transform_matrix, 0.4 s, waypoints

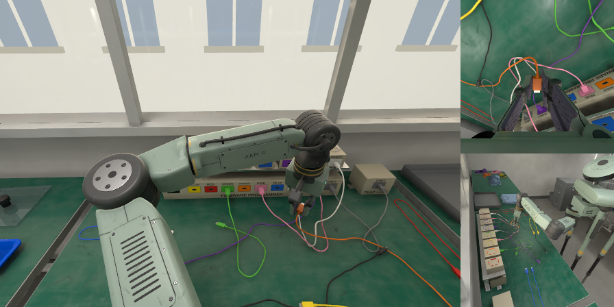R 683 -62 136, 15 -6 -99, 35 94 0, 16. Base. Camera 242 22 568, 82 21 -54, 25 -97 0
matrix: -0.926 0.345 0.150 0.683 0.340 0.938 -0.060 -0.062 -0.161 -0.004 -0.987 0.136; gripper: 0.016
base: 0.000 0.000 0.000

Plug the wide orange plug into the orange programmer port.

matrix: -0.979 -0.125 0.159 0.710 -0.124 0.992 0.019 0.041 -0.160 -0.001 -0.987 0.108; gripper: 0.000
